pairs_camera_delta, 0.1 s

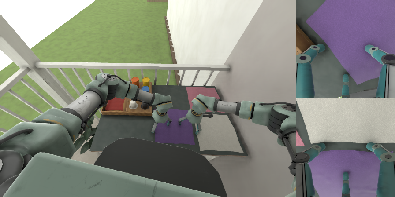R 278 170 744, 5 62 79, -55 67 -50, 113, tips 0 -65 147, 57 33 147, -54 32 146. L 70 167 748, -3 61 79, 100 7 -1, 113, tips 0 63 147, 57 -33 147, -57 -33 147. Base. Head 12 52. Camera 707, 0 -62 -78

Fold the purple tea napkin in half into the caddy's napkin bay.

R: position x=-4 y=+3 z=+3 rotation rx=-0.2 ry=+0.5 rz=-0.3 grip=+4 thumb thumb_x=+0 thumb_y=+0 thumb_z=+0 index index_x=+0 index_y=+0 index_z=+0 middle middle_x=-7 middle_y=+1 middle_z=+0 | L: position x=+4 y=+2 z=+2 rotation rx=+0.0 ry=-0.7 rz=+0.4 grip=+3 thumb thumb_x=+0 thumb_y=+5 thumb_z=+0 index index_x=+0 index_y=+0 index_z=+0 middle middle_x=+0 middle_y=+0 middle_z=+0 | base forward=+0 left=+0 turn_left=+0.0 | head pan=+0.1 tilt=+0.0
